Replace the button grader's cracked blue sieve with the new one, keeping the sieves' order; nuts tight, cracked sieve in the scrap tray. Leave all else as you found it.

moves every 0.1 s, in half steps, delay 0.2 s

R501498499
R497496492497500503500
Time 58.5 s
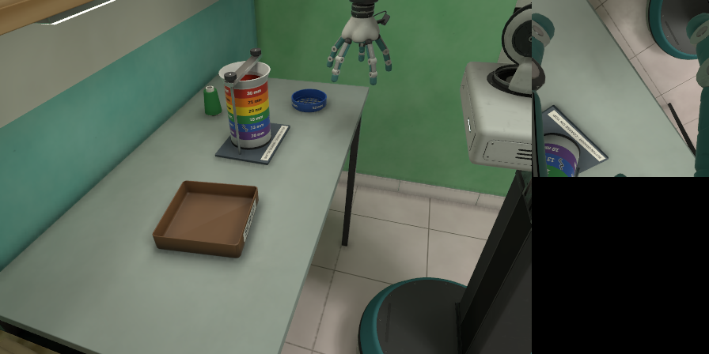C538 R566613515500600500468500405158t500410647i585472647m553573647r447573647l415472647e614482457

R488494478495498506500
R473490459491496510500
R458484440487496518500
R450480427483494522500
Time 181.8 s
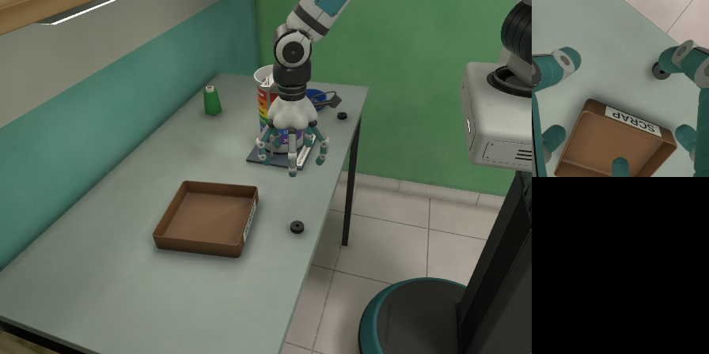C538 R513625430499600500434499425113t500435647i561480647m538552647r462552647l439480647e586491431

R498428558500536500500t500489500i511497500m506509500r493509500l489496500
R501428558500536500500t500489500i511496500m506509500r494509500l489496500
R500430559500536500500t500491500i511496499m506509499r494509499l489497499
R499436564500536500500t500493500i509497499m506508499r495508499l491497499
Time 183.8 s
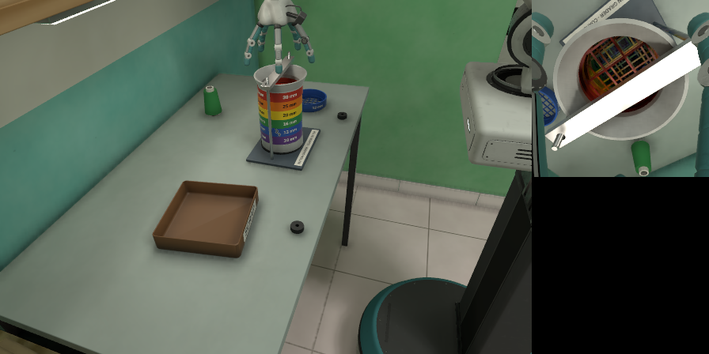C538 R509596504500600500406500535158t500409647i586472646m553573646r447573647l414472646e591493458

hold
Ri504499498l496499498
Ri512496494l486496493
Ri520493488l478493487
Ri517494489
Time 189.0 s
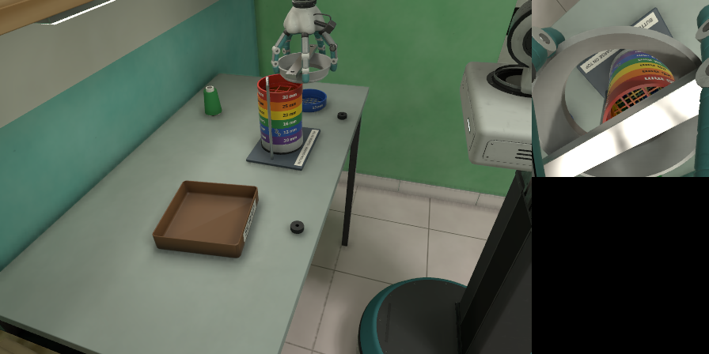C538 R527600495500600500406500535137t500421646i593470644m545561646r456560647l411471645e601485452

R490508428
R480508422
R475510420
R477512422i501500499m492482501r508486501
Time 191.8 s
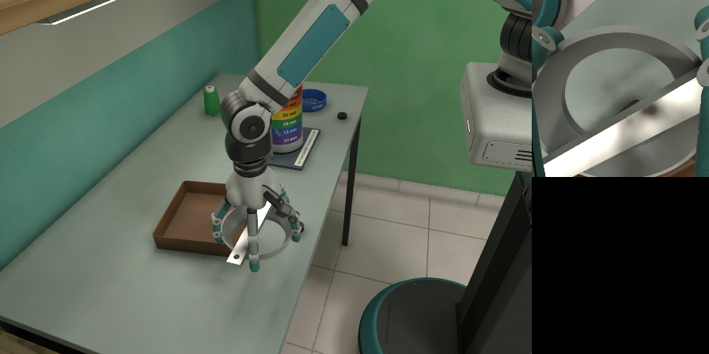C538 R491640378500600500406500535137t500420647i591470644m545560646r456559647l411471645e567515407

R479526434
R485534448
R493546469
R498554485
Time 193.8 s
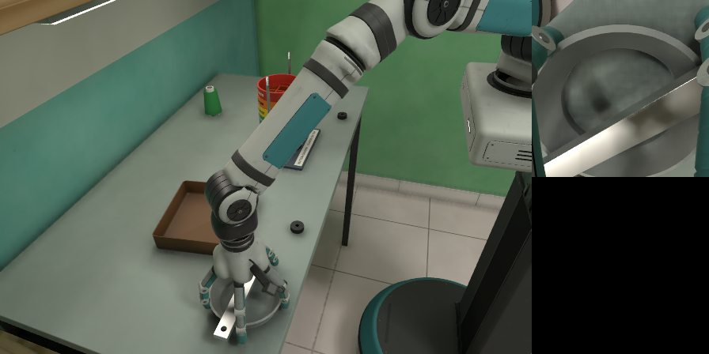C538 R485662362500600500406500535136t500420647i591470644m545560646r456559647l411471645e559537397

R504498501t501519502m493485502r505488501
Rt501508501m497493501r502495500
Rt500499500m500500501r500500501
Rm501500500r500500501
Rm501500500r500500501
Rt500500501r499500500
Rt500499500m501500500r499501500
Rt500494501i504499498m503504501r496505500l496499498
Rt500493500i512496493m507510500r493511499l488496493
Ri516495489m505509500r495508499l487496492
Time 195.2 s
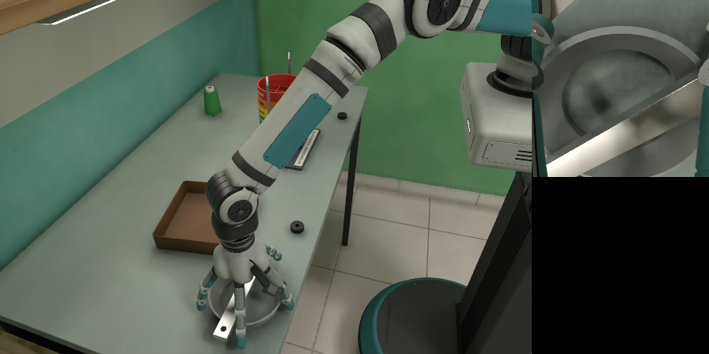C538 R485662362500600500406500535158t500410647i604466637m553572646r448570647l398467637e559537397

hold
Ri503499497
hold
Rm499499500
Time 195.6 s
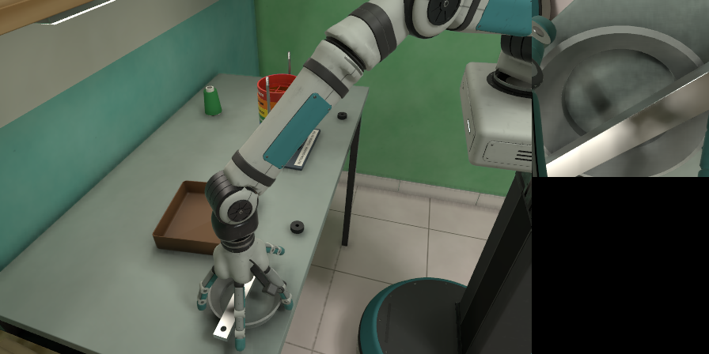C538 R485662362500600500406500535158t500412647i612464630m552572646r448571647l388464630e559537397

R501488501t500502501m498498501r502498501
R503476503t500501500m500499500r501500500
R503460503t500502501m499498501r501498501
R503448506t500508502i499500500m496494502r504495502l503501503
R506446517t500513503i496501503m493490503r507490503l506502505
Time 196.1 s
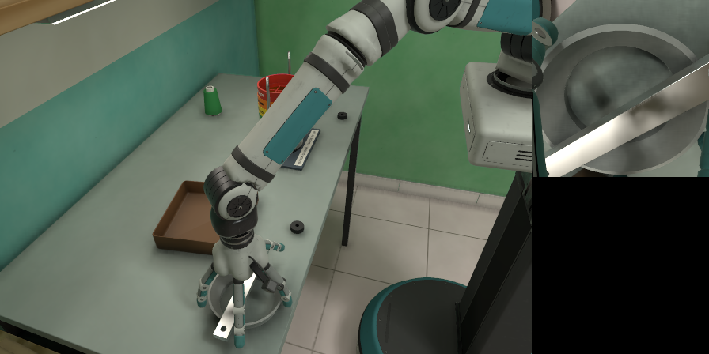C538 R485658362500600500406500535157t500414647i611464631m551570647r449570647l388464630e560534398

R508452532i494502505l506502505
R511458553t500493498i502499498m503505498r497504498l497499497
R513462574i506498495
R515462587
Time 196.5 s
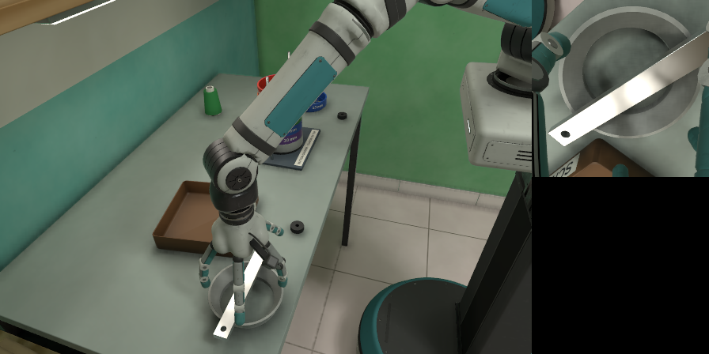C538 R486649367500600500406500534136t500425650i603466637m545562650r455562650l393465634e562527400

R517462591
R517462594t500499499i504499496
R517462594i504499497
R517462594
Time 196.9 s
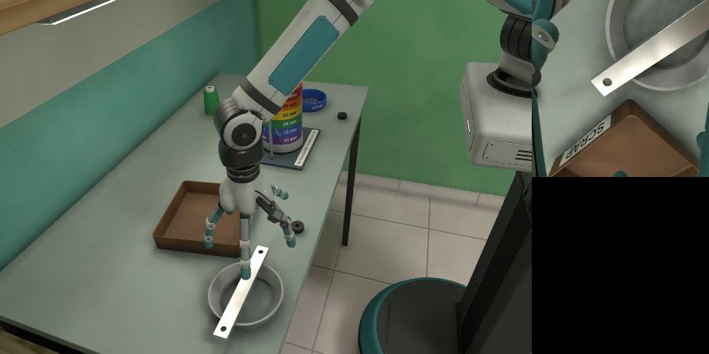C538 R489641386500600500406500534155t500414647i610464632m550570647r450569647l387463629e565516410

R517460594
R517460594
R517462594
R517462594
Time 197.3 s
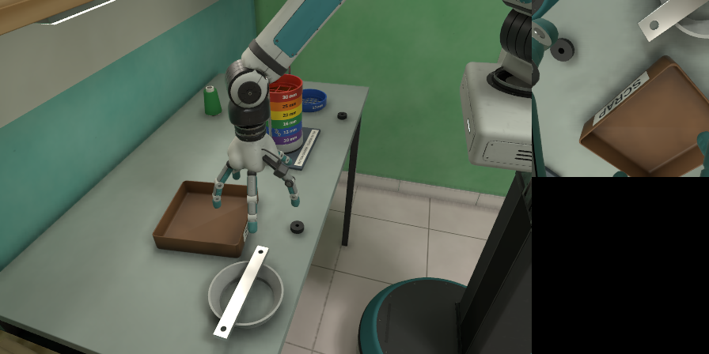C538 R493632409500600499406500534156t500414646i612463629m550570647r450569647l387463629e571504422

R517462594
R517462594
R517462594
R517460594
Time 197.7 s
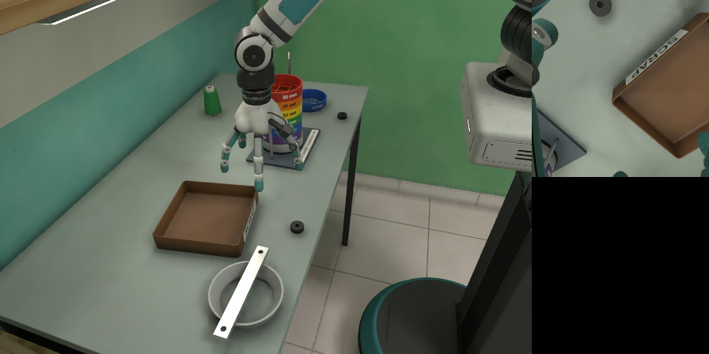C538 R496624429500600499406500534156t500414646i613463629m550570647r450569647l387463629e577498432

R517462594
R515462593
R517462594
R517464594
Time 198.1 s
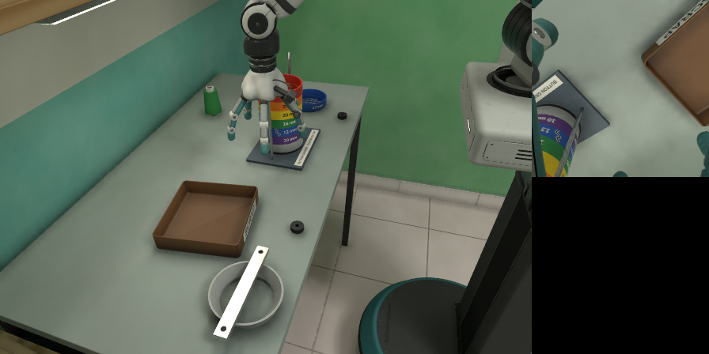C538 R499617447500600499406500534156t500414646i613463629m550570647r450569647l387463629e581495438

R518470595
R516478598
R517488600
R519496601
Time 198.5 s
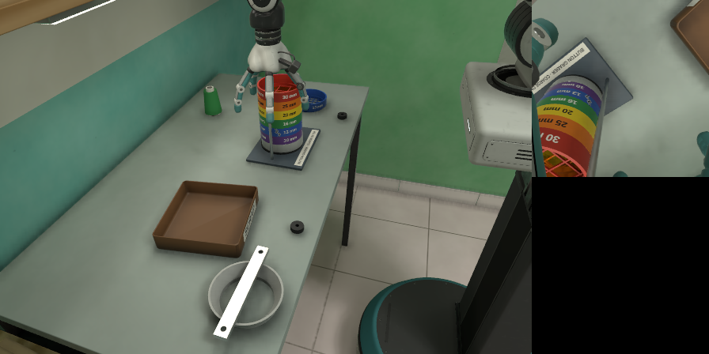C538 R503609471500600499406500534156t500414646i613463629m550570647r450569647l387463629e586492447

R519498601
R518500595
R515500587
R513498569
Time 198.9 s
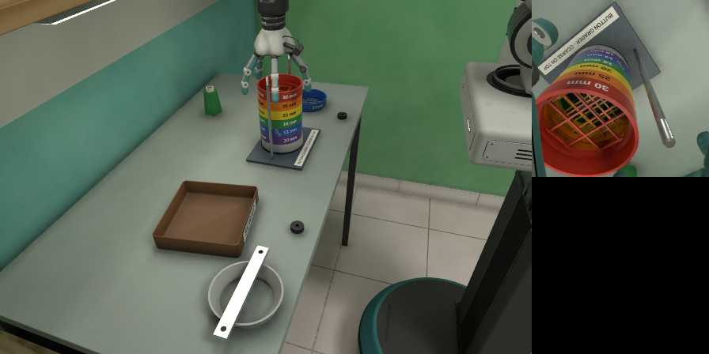C538 R506609490500600499406500534156t500414646i613463629m550570647r450569647l387463629e587494453

R509498546
R505498524
hold
hold
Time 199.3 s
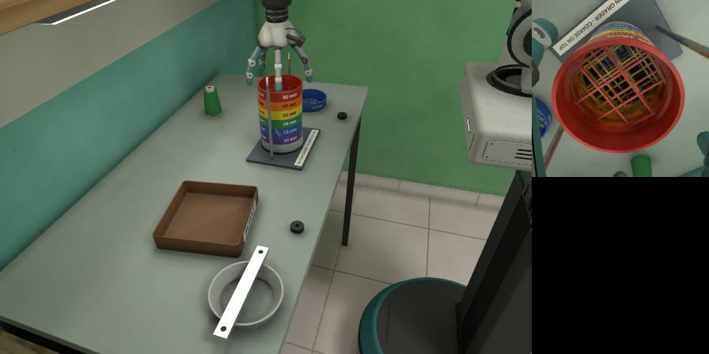C538 R508609503500600500406500534156t500414646i613463629m550570647r450569647l387463629e586496460

hold
R503498500
hold
Rt500499501i495502505m501501500r499501500l505502505
Rt500498500i486505511m502502500r498502500l514505511
Rt500497500i478507515m502502500r498503500l522507515
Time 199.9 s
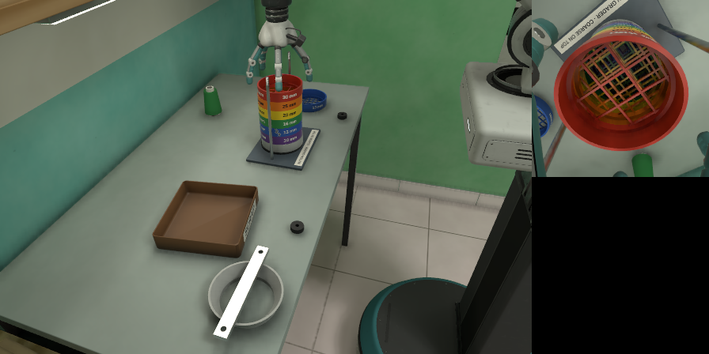C538 R508609503500600500406500534156t500414646i613463629m550570647r450569647l387463629e586496460

Ri478507513m501502500l522507513
Rt500498500
hold
Ri497501501
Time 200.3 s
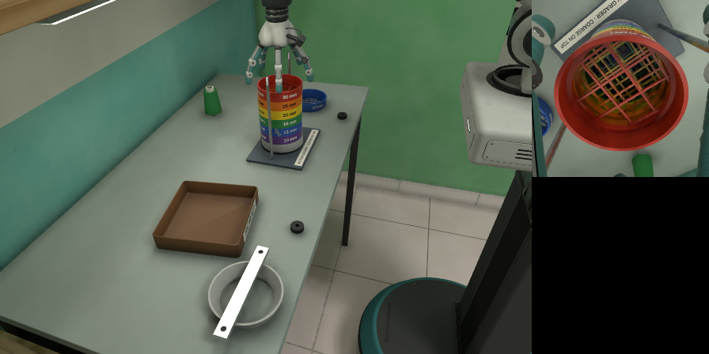C538 R508609503500600500406500535158t500411647i593470643m553572647r447573647l407470643e586496460

hold
R503504500t500503500i497501500m499498500r501498500l503501500
R503518500t500505500i495501500m497496500r503496500l506502500
R501534499i495501500m497496500
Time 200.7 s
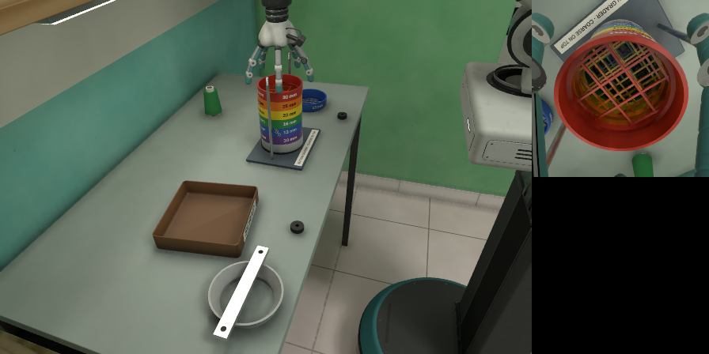C538 R508609503500600500406500535158t500410647i585472647m553573647r447573647l414472646e586496460

R500548500t500502501i496501501m498497501r502497501l504501501
R501552501t500498500i500501500m501500500r500501500l501500500
R504544501t500501500i500501500m500499500r500501500
R503530500t500507501i489504502m493490502r507491502l511504502
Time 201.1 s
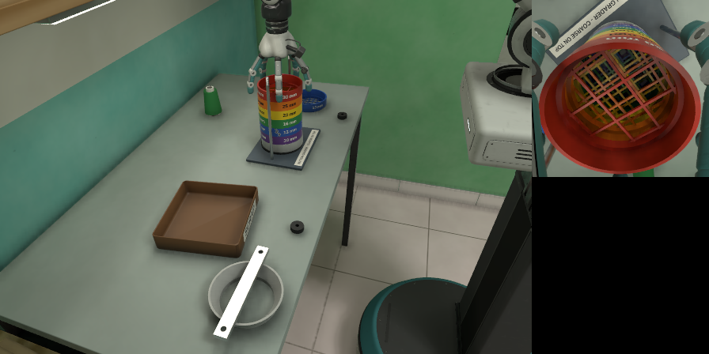C538 R508618503500600500406500535154t500415647i580474647m549569647r450569647l420474647e583499462

R503514500t500515503i478507504m486481504r514481504l522507504
Rt500499499i502499499m501502499r499501499l497499499
R503498500
Ri514495497m508511497l486496497
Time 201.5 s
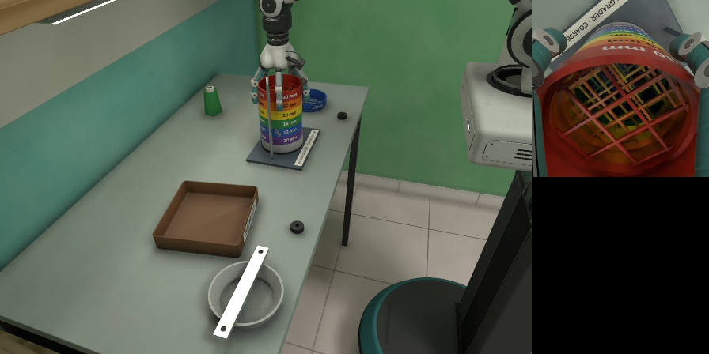C538 R508624503500600500406500535129t500424649i568478650m542557650r458558650l433478650e581502463

Rt500501499i502499498m501501498r498502498l499500498
Rt500506500i494502499m497495499r503496499l506502499
Rt500509500i489503500m494492500r505493500l510503500
Rt500510500i489503500m494492500r506492500l510503500
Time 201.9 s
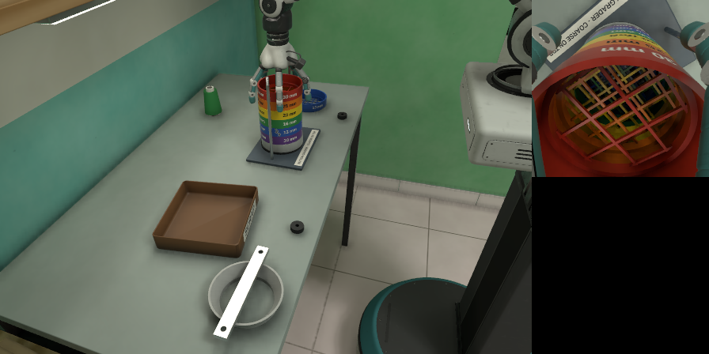C538 R508624503500600500406500535145t500419647i576475647m547564647r453565647l424475647e581502463

Rt500509500i490503500m494491500r506491500l511503500
Rt500506500i495502500m497496500r506492500l505501500
Rt500499500i501500500m500501500r499500500l500500501
Rt500502501i487504501m492490501r506491501l513504501
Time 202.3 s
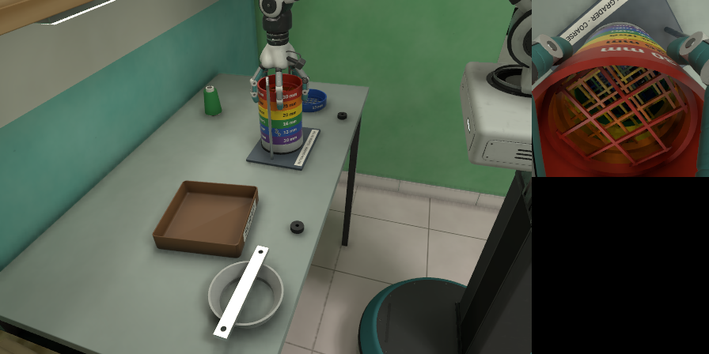C538 R508624503500600500406500535126t500429647i567478646m542557646r458557647l433478646e581502463

Rt500515501i471510498m482476498r517477499l530510498
Rt500527500i457514493m474464493r526465494l543514493
Rt500528499i457515492m475465493r526466493l544515492
Ri457514492m475465493
hold
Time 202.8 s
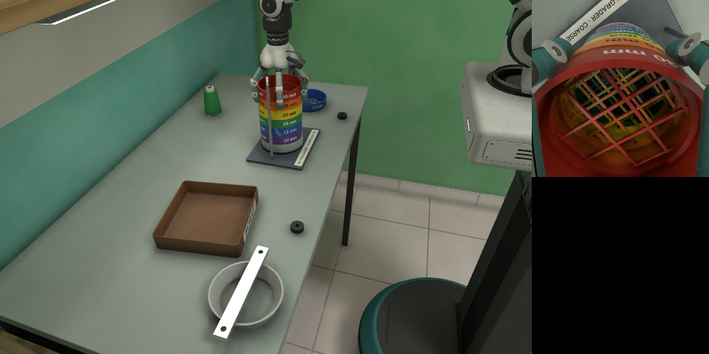C538 R508624503500600500406500535121t500429647i566478647m540555647r460555647l434478647e581502463

Ri456514492
hold
R503494500
R504480501
R510468498
R524468492
R540476486
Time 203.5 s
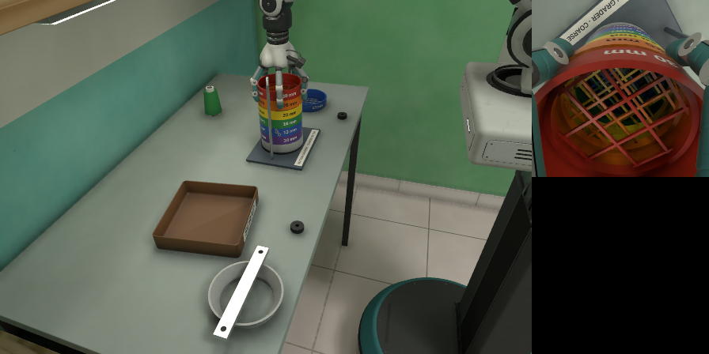C538 R508621503500600500406500535121t500429647i566478647m540555647r460555647l435478647e583500462

R561488480i456513492
R575498474
R576500467
R563500460
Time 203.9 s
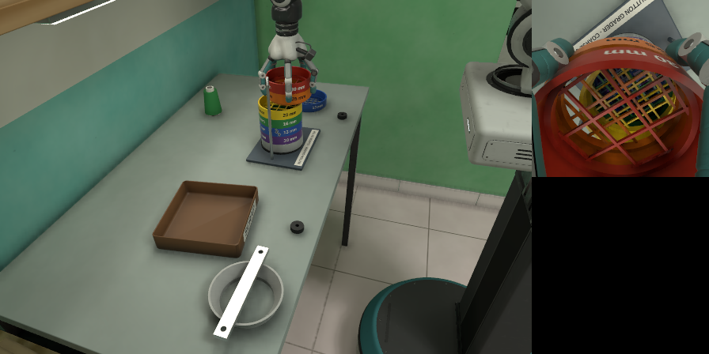C538 R519618500500600500406500535121t500429647i566478647m540555647r460555647l435478647e591493458

R540500450
R517502437
R497502421i456512492m476464493
R486504411
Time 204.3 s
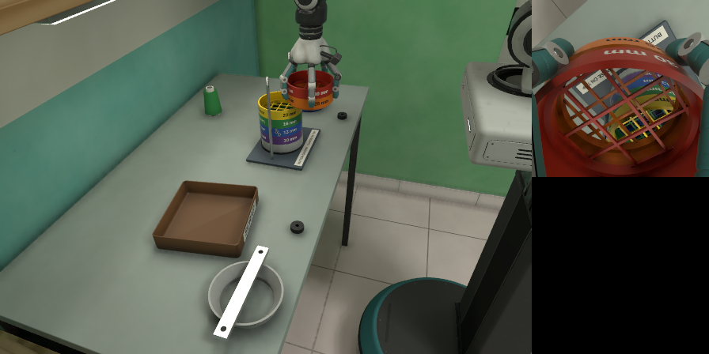C538 R529618491500600500406500535121t500429647i566478647m540555647r460555647l435478647e597488454

R484508417
R487516431
R491532448
R493546458
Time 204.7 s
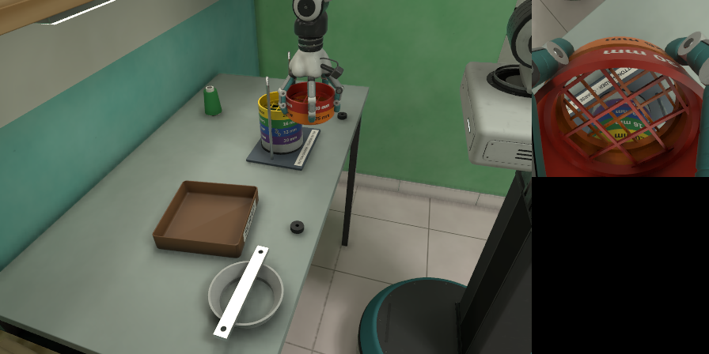C538 R526620472500600500406500535121t500429647i566478646m541554647r460555647l435478647e595487446

R492562455
R491574448
R489580447
R489582447
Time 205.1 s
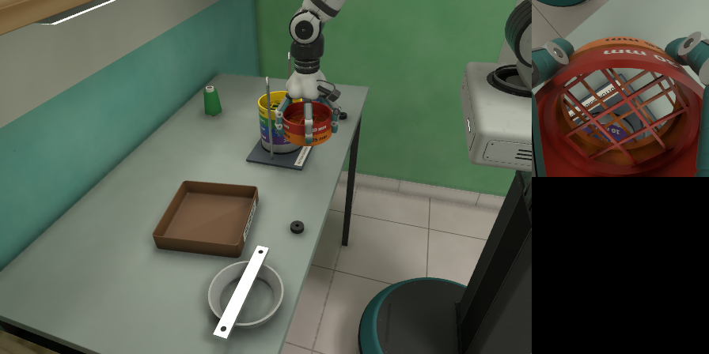C538 R524630463500600500406500535121t500429647i566478646m541554647r460555647l435478647e589490445

R491580448
R494576454
R496566469
R499554483i455512492l543513492
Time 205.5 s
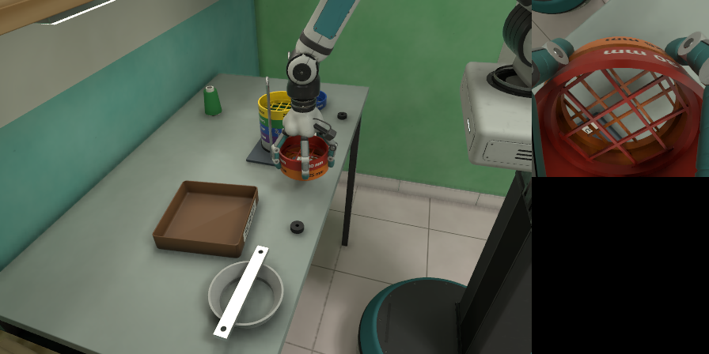C538 R521648450501600500406500535121t500429647i566478646m541554647r460555647l435478647e576500442

R503536494
R501522499
R501510501
R501504501
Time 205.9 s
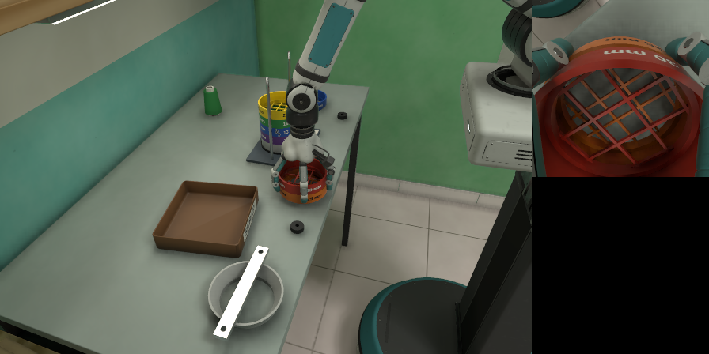C538 R520661446500600500406500535121t500429647i566477647m541554647r460555647l435478647e568508440

hold
Rr524467494
hold
hold
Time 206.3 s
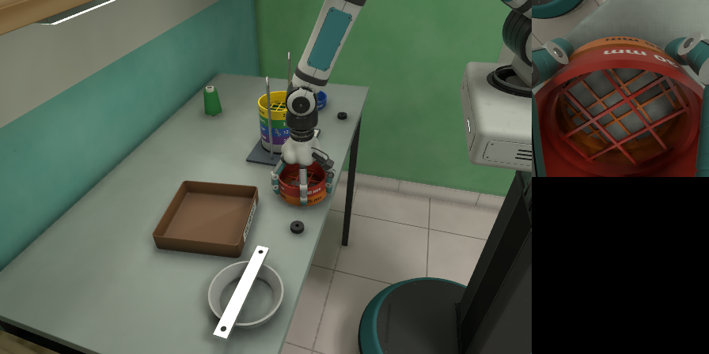C538 R520662446500600500406500535121t500429647i566477646m541554647r460555647l435478647e567509441

R504504501
R504506501
hold
hold
R501498501500500500500
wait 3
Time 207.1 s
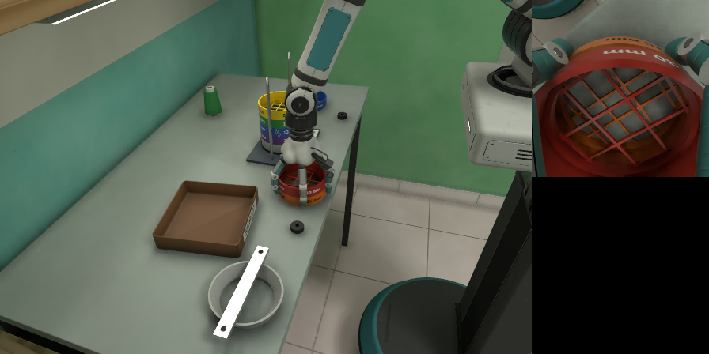C538 R519662445501600500406501535121t500429647i566477646m541554647r460554647l435478647e567509441

hold
hold
R501498501t500527499r523466494
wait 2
Rt500514500i477506499m487482499r512483499l523506499
Rt500501500i500500501m500500501r501500500l500501500
Rt500499500i501500500m501500500r500501500l499500500
Rm501500500
Rt500499500m500500499r500500501l500500501
Ri500499500m500501500r499500500l499500500
Rt500496500i504499500m502504500r497504500l496499500
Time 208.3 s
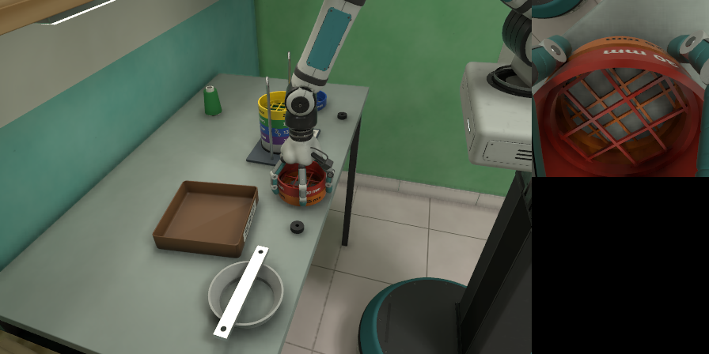C538 R519662446500600500406500535127t500426647i568477646m542556646r459557647l432477647e567509441

Rt500493500i508498500m505508500r495507500l493498500
Rt500492500i510497500m506509500r494509500l490497500
Ri507499500l493498500
Ri503500500
Rm500501500
